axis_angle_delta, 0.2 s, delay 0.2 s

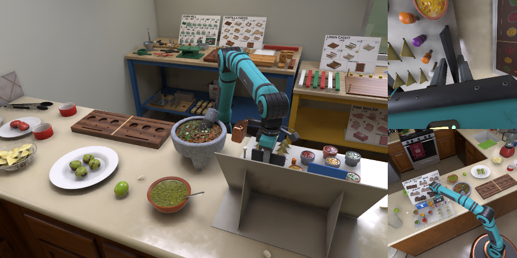R 543 604 76, 0 0 -100, 96 29 0, 24. Base. Camera 1301 983 738, -60 -59 -54, -68 73 -5

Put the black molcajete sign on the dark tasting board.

position: 0.2 0.1 -0.1; rotation: 0.11 0.74 0.67 0.1; gripper: 0.0
base: 0.0 0.0 0.0
